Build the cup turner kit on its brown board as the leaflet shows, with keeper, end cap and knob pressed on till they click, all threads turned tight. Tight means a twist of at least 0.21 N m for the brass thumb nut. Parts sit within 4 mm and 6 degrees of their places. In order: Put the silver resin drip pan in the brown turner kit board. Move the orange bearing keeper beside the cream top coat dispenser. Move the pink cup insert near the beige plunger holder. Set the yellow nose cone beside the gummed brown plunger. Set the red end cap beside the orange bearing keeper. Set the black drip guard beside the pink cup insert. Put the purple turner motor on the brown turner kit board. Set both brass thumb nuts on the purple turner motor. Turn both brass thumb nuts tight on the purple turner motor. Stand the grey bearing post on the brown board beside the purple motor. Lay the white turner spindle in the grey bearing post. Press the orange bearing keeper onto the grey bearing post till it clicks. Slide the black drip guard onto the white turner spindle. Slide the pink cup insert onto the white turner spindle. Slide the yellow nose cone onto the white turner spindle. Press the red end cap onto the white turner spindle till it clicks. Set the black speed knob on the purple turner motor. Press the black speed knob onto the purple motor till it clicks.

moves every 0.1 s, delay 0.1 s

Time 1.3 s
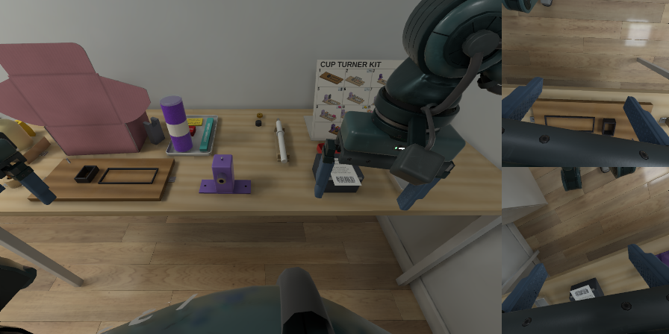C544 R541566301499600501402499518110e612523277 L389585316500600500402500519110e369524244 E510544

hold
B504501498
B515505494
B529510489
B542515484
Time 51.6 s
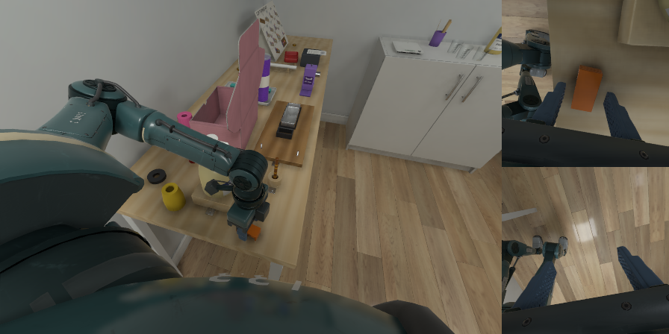C546 R622580254500600500594500466083e624535179 L499627320500600500547500588053e430553339 E535546

L495443508500500500529
L494438509e486471497
L494437509
L494436509
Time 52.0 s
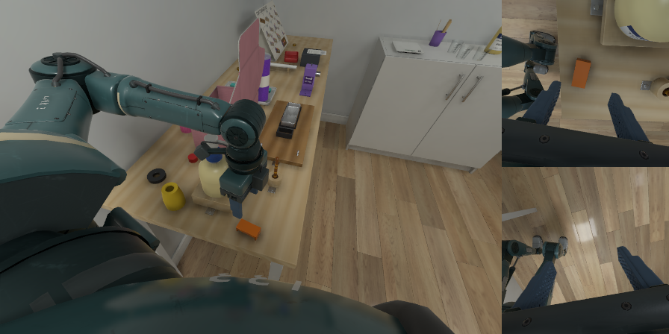C546 R622579254500600500594500466083e624535180 L497601323500600501548499588070e425542339 E535546

L492436509
L486438505
L477443501
L461460496
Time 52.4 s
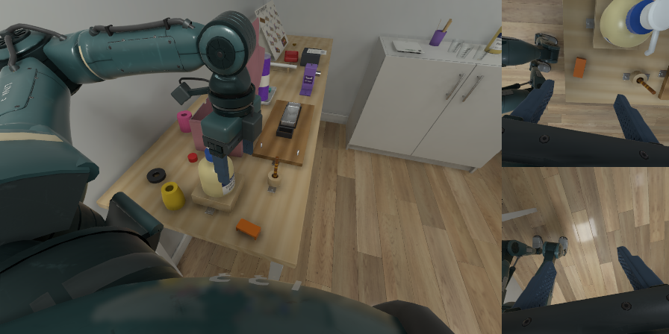C546 R622579254500600500594500466083e624535180 L490571325500600501548499588082e417532335 E535546

L450481496e455502468
L452494517499499500500
L462499541499497500500
L470501556499491498500
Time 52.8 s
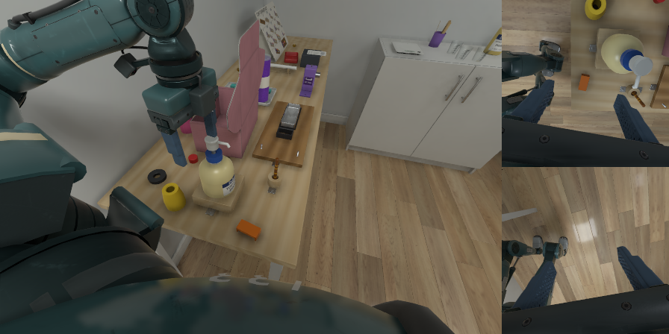C546 R622580254500600500594500466083e625535180 L473567330501600500547500588082e404535324 E535546

L475501560499485495500
L476501561499479493500
L476501562499475492500
L476501563500472491500
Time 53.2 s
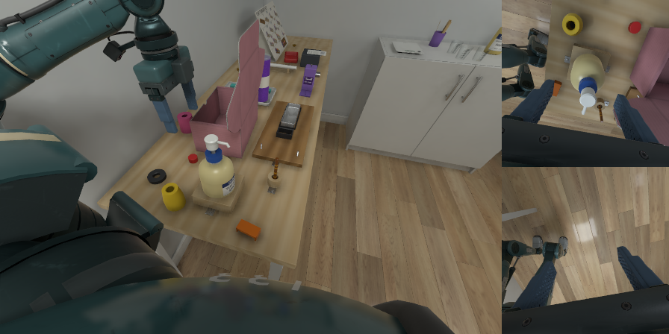C546 R622580254500600500594500466083e624535180 L462567355509600499524499597082e398537318 E535546

L477501563501471491500
L477500564501471491500
L477500564502471490500
L477501565504470490500
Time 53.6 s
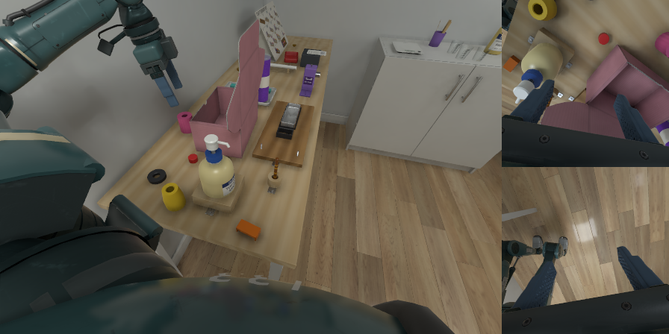C546 R622580254500600500594500466083e624535180 L452567381523597505483499598082e399537320 E535546

L476503564505470491500
L477511561506469491500
L478521556507468491500e507500506
L480535547509468492500
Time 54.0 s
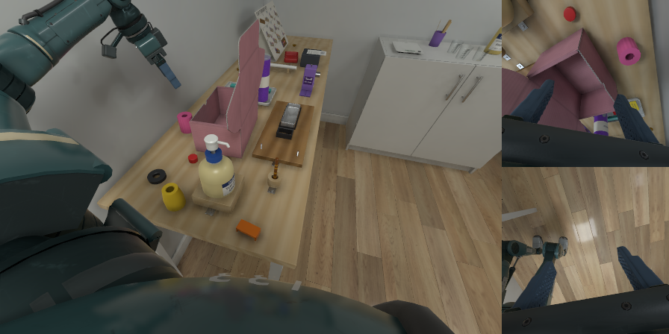C546 R622580254500600500594500466083e624535179 L443570407531592523442499581082e404538325 E535546

L483547538510468493500
L485557528510469494500
L488560521509471495500
L491558517508475495500
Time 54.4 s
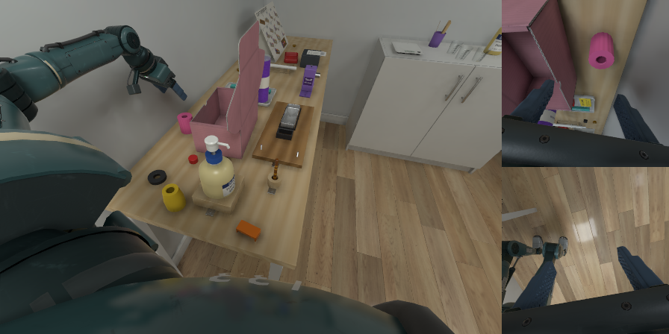C546 R622581254500600500594500466083e624536179 L436591422524585547412498547082e403541324 E535546

L494553515507480496500
L497541513505488498500
L500527510502495499500e512506512
L501514506
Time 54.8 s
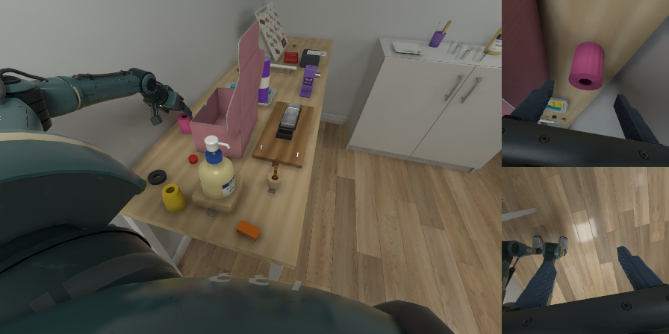C546 R622580254500600500594500466083e624535179 L433611428514580558403500524082e406545326 E535546

hold
hold
hold
L502510506
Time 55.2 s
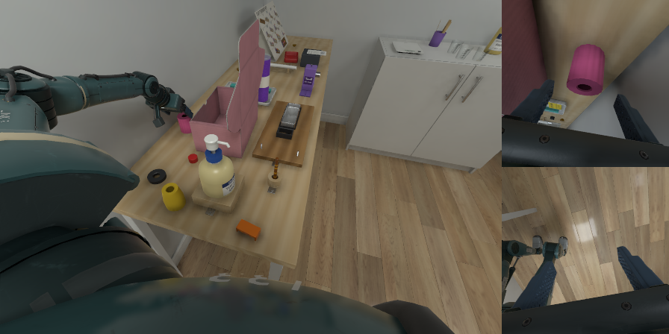C546 R622580254500600500594500466083e624535180 L434612429514580559403500523082e408545328 E535546

L503519513
L504524516
L504522516
L503516512
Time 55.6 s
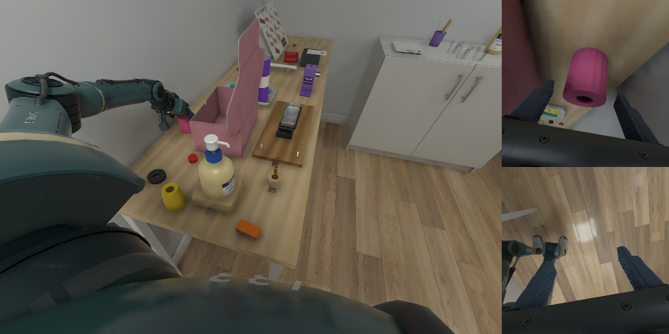C546 R622580254500600500594500466083e624535179 L435620434514580558403500523082e414549332 E535546

L502511508
L500505504
L500502501
hold
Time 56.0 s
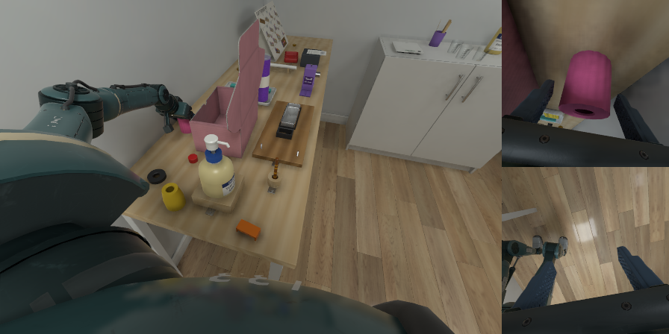C546 R622580254500600500594500466083e624535180 L435624437514580559403500523082e421553335 E535546

hold
hold
L500500500500500500493
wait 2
L500500500500500500493
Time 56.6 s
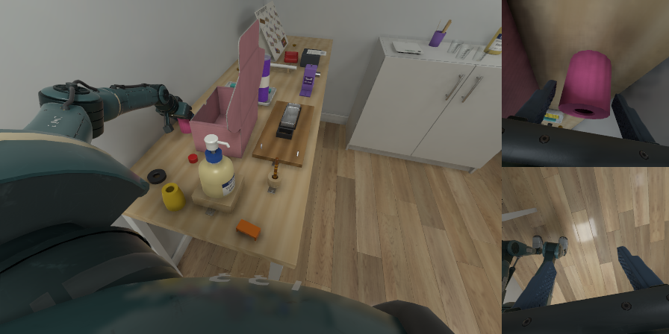C546 R622580254500600500594500466083e624535180 L436624437514580559403500523075e421553335 E535546

hold
L500500500500500500493
hold
L500500500500500500493
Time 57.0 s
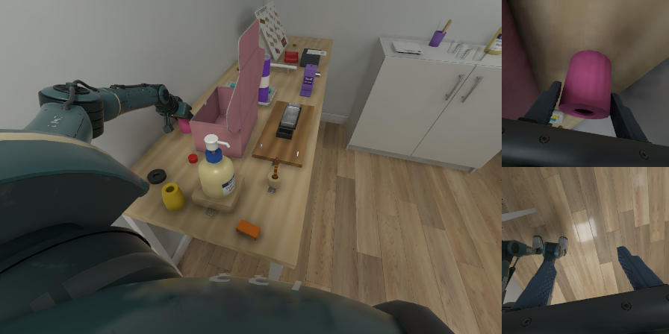C546 R622580254500600500594500466083e624535180 L436624437514580559403500523061e421553335 E535546

hold
L500500500500500500493
hold
hold
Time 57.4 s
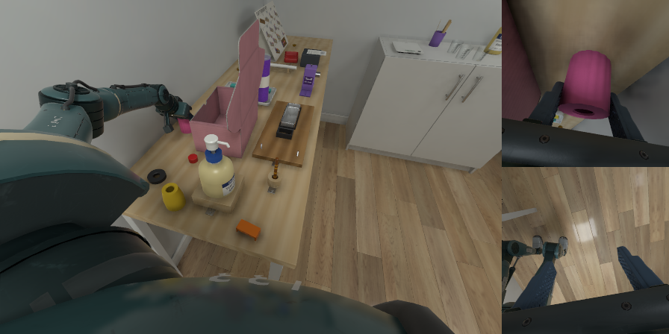C546 R622580254500600500594500466083e624535180 L435624437514580559403500523057e421553335 E535546

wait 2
L500485500
L501468500
L502452497500502500500
L505442495500504500500
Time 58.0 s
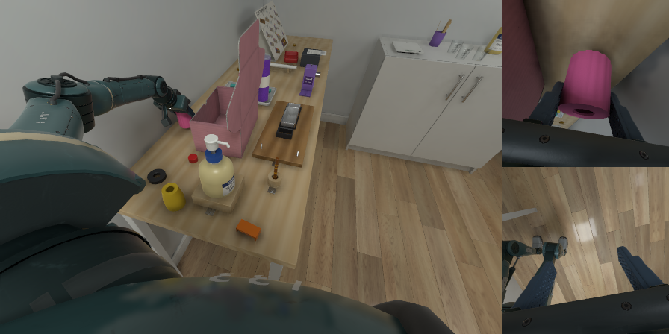C546 R622580254500600500594500466083e624535180 L436615437515580559403500524057e418550334 E535546

L506437494500505500500
L507437494500505500500e487480493
L506436494500505500500
L506436494500505500500
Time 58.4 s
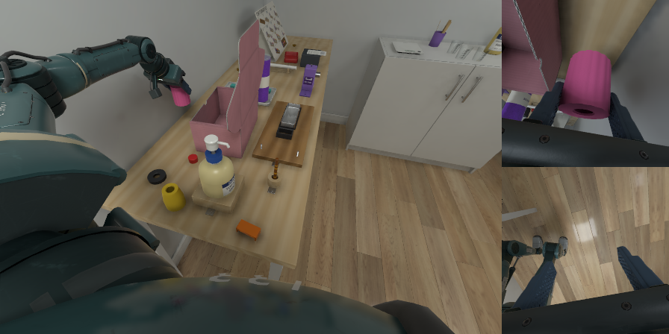C546 R622580254500600500594500466083e624536180 L438588435519580558405500531057e411542330 E535546

L507436494500505500500
L507437494500505500500
L508437492500506500500
L510438489500506500500e507482502
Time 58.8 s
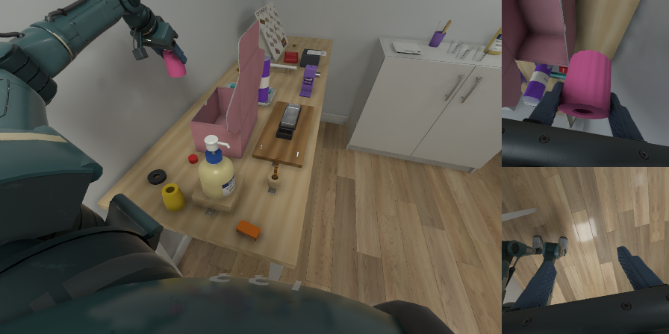C546 R622580254500600500594500466083e624535180 L441560431523580556408500538057e410536330 E535546

L516444479500506500500
L522452468500506500500
L527467457500506500500
L531481450500506499500
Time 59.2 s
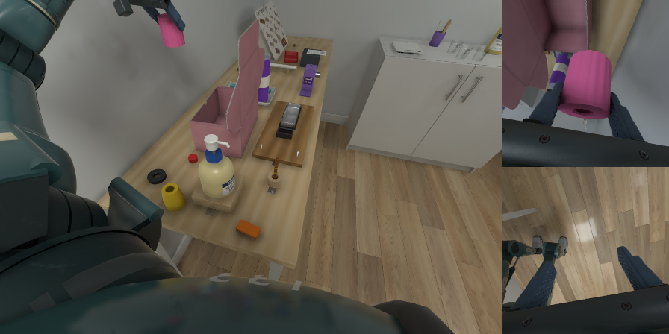C546 R622580254500600500594500466083e624535180 L449537420528579554411500546057e411529330 E535546

L533492445499506499500
L535499444499506500500
L535502444499506500500
L535502443499506499500
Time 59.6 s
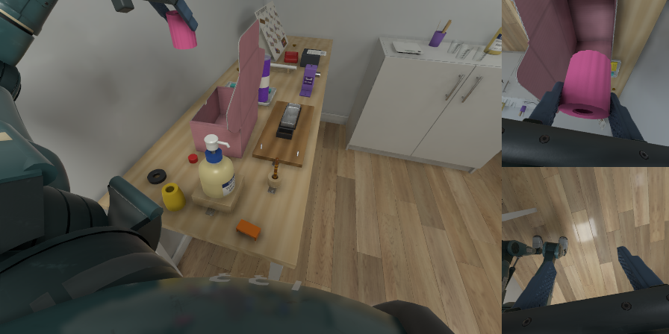C546 R622580254500600500594500466083e624535180 L463534397532579552416499554057e404532324 E535546

L535502443499506499500
L537502444499506500500
L540502447499506500500
L544501450499506499500e511490509
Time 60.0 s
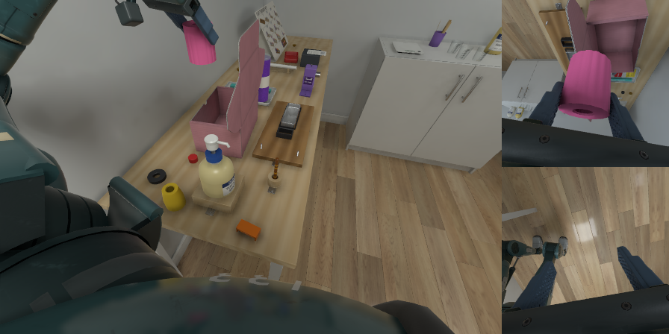C546 R622580254500600500594500466083e624535180 L480534370537579549421499561057e402533322 E535546

L549501453499506499500e517482513
L553502458499506500500e526479519
L556506463499507500500
L555512468499507500500
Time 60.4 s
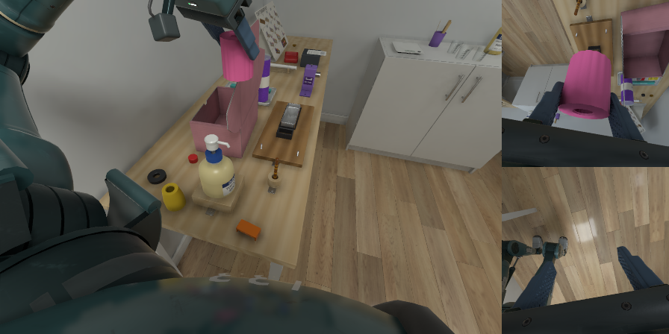C546 R622580254500600500594500466083e624535180 L498534354540579546425499567057e409527327 E535546

L550525472499507499500
L541540476499507499500
L527552482500507499500
L516559487500506500500e504517506
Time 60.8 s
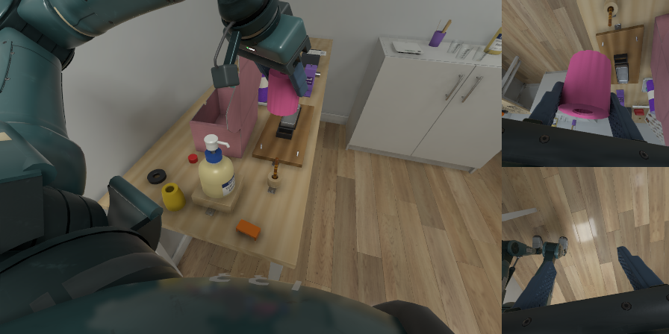C546 R622580254500600500594500466083e624535180 L518547343544580541433500574057e423523336 E535546

L509563490499506500500e499519503
L507565492499506500500e499523503
L506564492500505500500e501525504
L505564492500505500500e502524504
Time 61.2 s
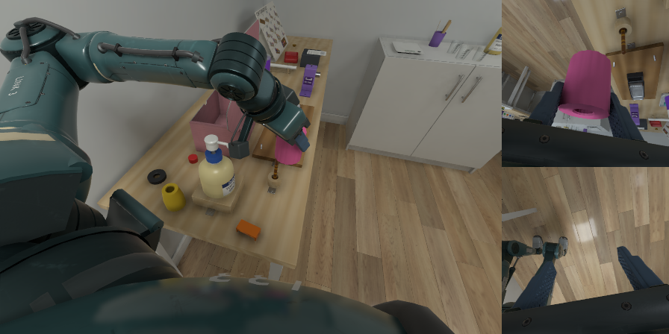C546 R622580254500600500594500466083e624535180 L523574339548580537439500579057e424532338 E535546

L505564492500506500500e506524504
L505563492500506500500
L505559493500505500500
L504553494500504500500
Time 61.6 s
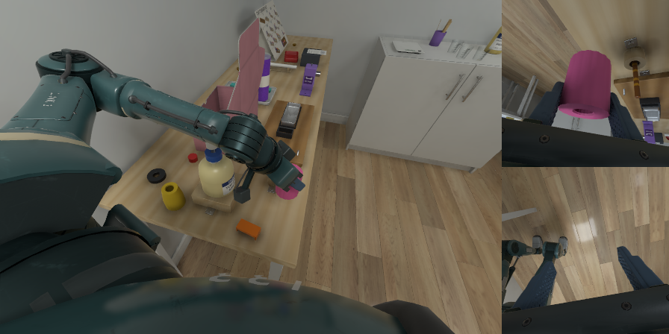C546 R622579254500600500594500466083e624535180 L525601336551580533446500584057e427542339 E535546

L502541496
L500527499
L500513500
L500504500
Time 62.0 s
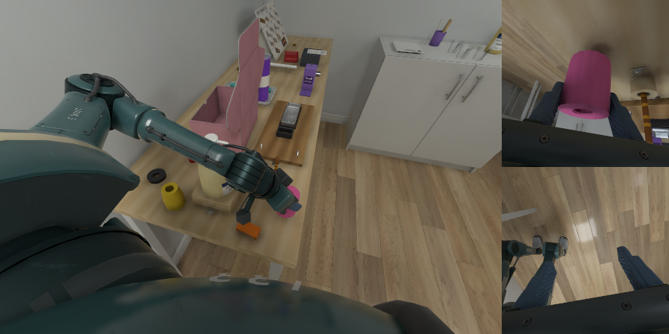C546 R622579254500600500594500466083e624535180 L526617334551580532448500585057e430551340 E535546

hold
hold
L500508500e501500501
L500516500
L500517500
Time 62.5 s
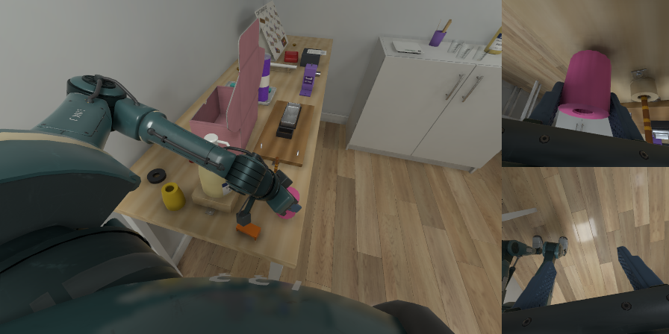C546 R622579254500600500594500466083e624535180 L526619335551580532448500585057e430552340 E535546

L500512500
hold
hold
hold
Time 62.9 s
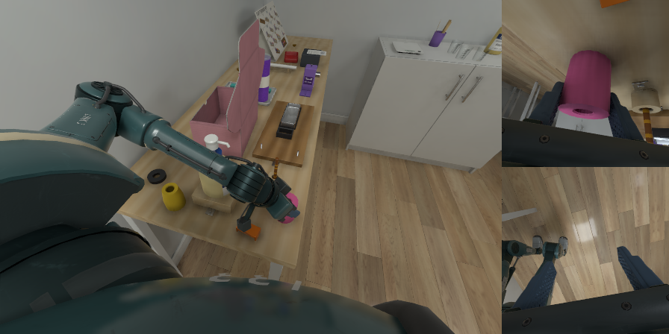C546 R622580254500600500594500466083e624535180 L526624335551580532448500585057e431554340 E535546

L499503500500500500525
hold
hold
hold
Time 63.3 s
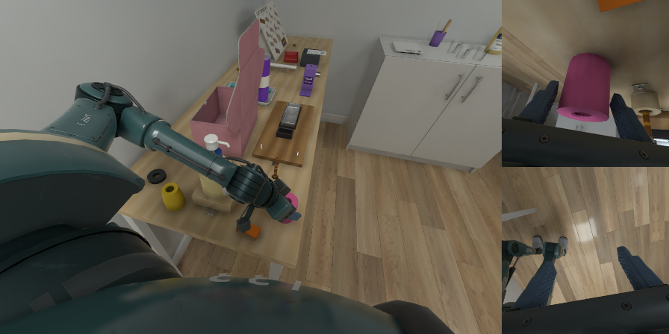C546 R622580254500600500594500466083e624535180 L526625334551580532448500585075e431555340 E535546

hold
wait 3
L500488500
L501476500
L504466503
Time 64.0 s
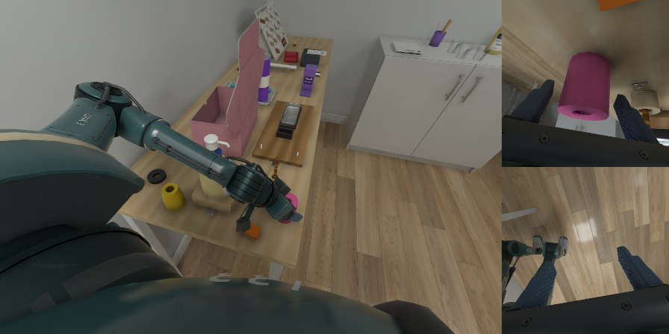C546 R622580254500600500594500466083e624535180 L526621334551580532448500585082e430552340 E535546

L508461508e501480503
L516459514e506476506
L522459519e513476507
L522462520
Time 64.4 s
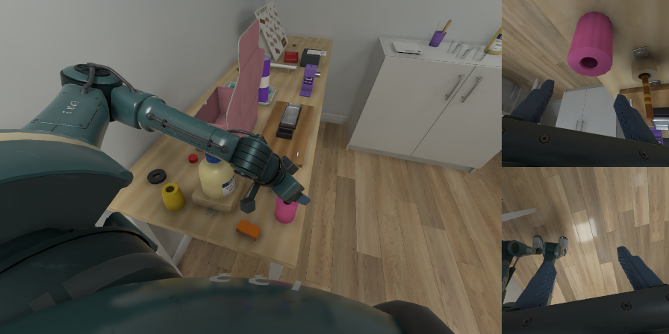C546 R622580254500600500594500466083e624535180 L530607338552580532448500585082e432546341 E535546

L519467517
L515475513
L510484509
L505492505
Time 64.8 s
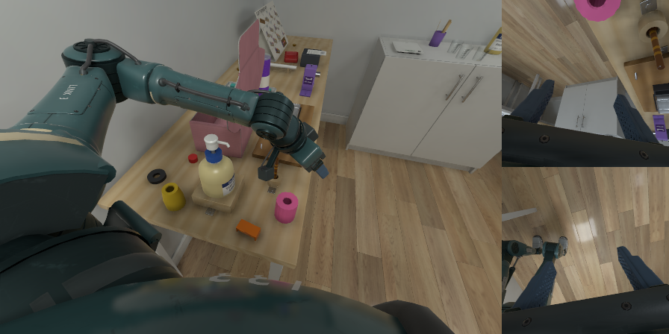C546 R622580254500600500594500466083e624535180 L538592345551580531448500585082e437539343 E535546

hold
L500500500
hold
hold
B501496506
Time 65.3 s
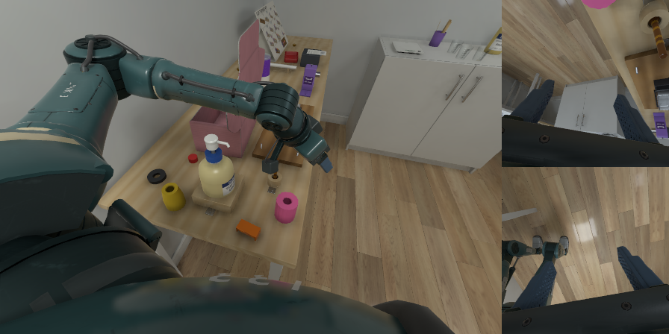C546 R622580254500600500594500466083e624535180 L539590346551580532448500585082e438538343 E535546

B502491516
B504485527
B506479537
B507474547
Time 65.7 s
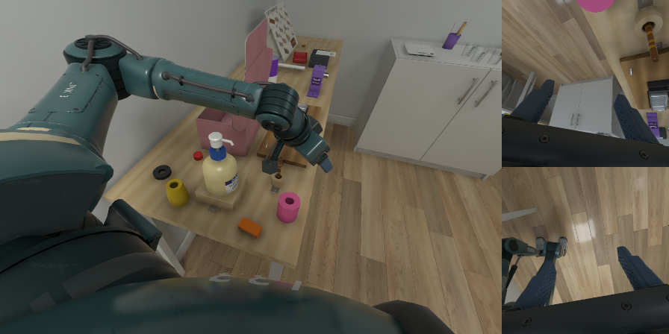C546 R622579254500600500594500466083e623535178 L539590346552580532448500585082e439538344 E535546

B508470554
B509468559
B510466563
B511465564
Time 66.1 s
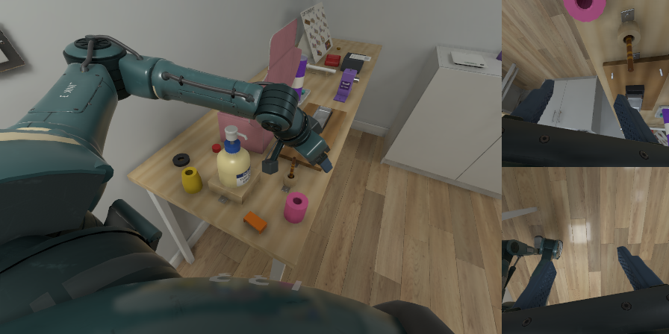C546 R622580254500600500594500466083e621535177 L539590346552580532448500585082e439538345 E535546

B510466563
B510468560
B509470555
B507474547
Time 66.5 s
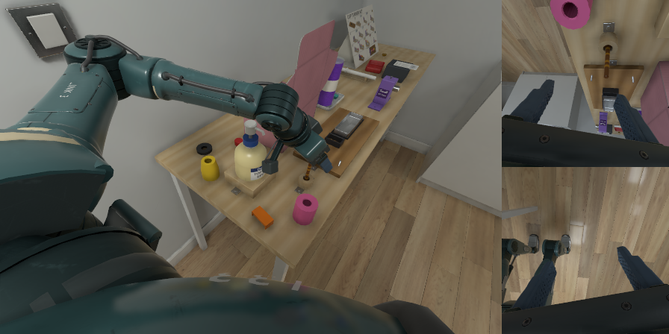C546 R622580254500600500594500466083e622535178 L539590346552580532448500585082e439538345 E535546

B505479539
B504485528
B503491517
B501497507
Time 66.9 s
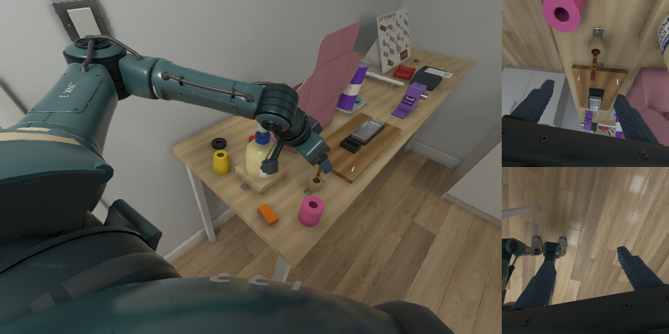C546 R622580254500600500594500466083e623535179 L539590346552580532448500585082e438538344 E535546

hold
hold
hold
hold
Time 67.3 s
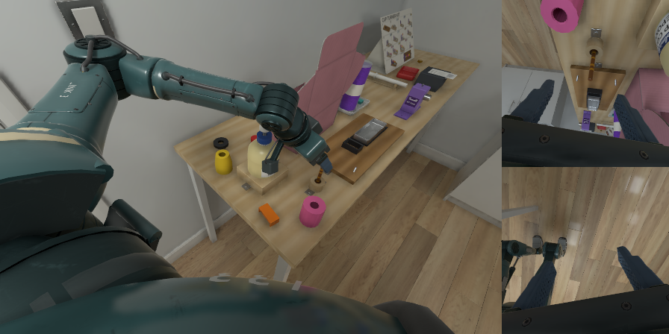C546 R622579254500600500594500466083e624535180 L539590346552580532448500585082e438538343 E535546

L497487501499502502500
L493472502498505504500
L486458502497508506500
L477453499496510507500
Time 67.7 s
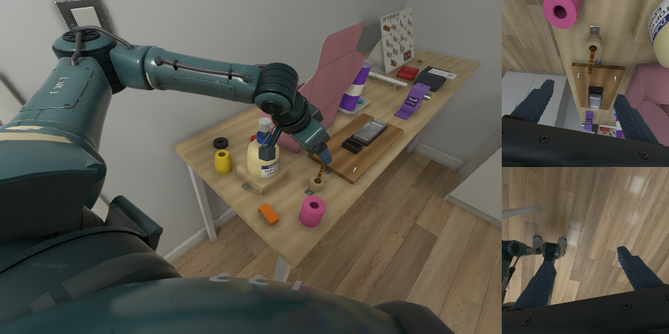C546 R622580254500600500594500466083e624535180 L537582346550582527453499588082e436535343 E535546

L464458493496511509500
L453469488496512510500
L446485492497512510500
L442496501497512510500
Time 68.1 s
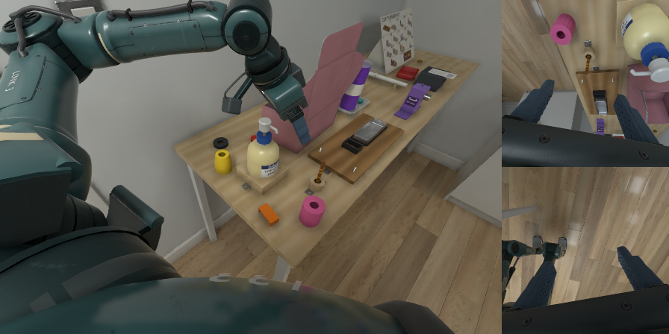C546 R622580254500600500594500466083e624535180 L520566343542589515468499595082e425529338 E535546

L446502518497512510500
L451503535498512510500e479503486
L458504546499511510500e492500494
L464505550499510510500
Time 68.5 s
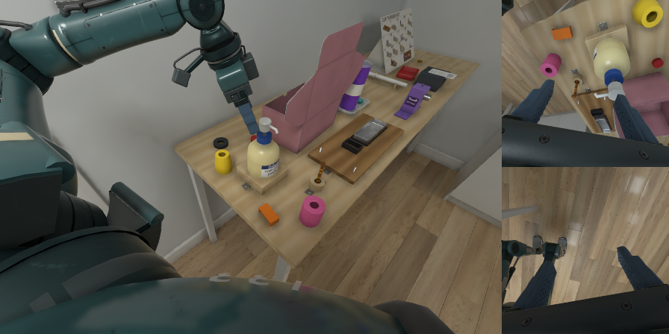C546 R622580254500600500594500466083e624535180 L496566356530595504488499599082e411532330 E535546

L467515549499511511500
L469526546500512511500
L473539537501512511500
L478550525502511511500
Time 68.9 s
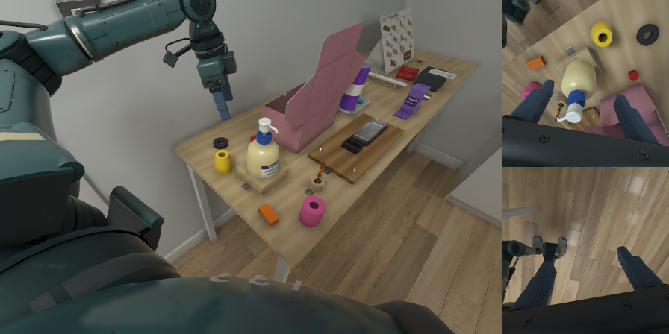C546 R622580254500600500594500466083e624535180 L485574373518598499503500600082e413533332 E535546

L484559515502511511500
L489560508501510509500e508508505
L491557504501508507500
L494549503502506505500
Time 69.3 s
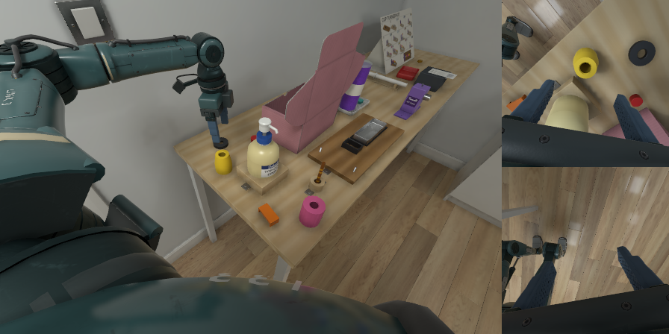C546 R622580254500600500594500466083e624535179 L478598379504600499519501598082e416537334 E535546

L496538501501504503500
L498525500
L500513500
hold
